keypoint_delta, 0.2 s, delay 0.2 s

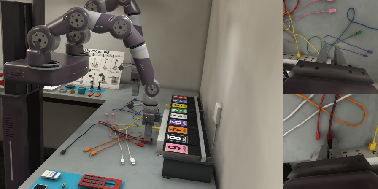R 65 494 1114, 1 100 0, 14 0 99, 15. L -2 385 1436, 1 100 0, 15 0 99, 25. Base. Camera 523, 2 26 96, 100 -8 0

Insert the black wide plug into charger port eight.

R513499496502500515498500486 L500500500
